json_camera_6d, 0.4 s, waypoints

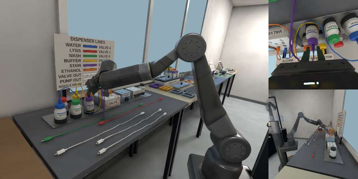R -248 20 831, -56 50 66, -71 12 -69, 24. Base. Camera 410, 9 -96 -28
{"arm": {"position": [-0.248, 0.020, 0.831], "rotation": [0.431, 0.856, -0.286, -0.708, 0.124, -0.695], "gripper": 0.024}, "base": [0.000, 0.000, 0.000]}

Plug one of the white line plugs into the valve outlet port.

{"arm": {"position": [-0.191, -0.017, 0.753], "rotation": [0.306, 0.695, -0.650, -0.832, -0.137, -0.538], "gripper": 0.023}, "base": [0.000, 0.000, 0.000]}
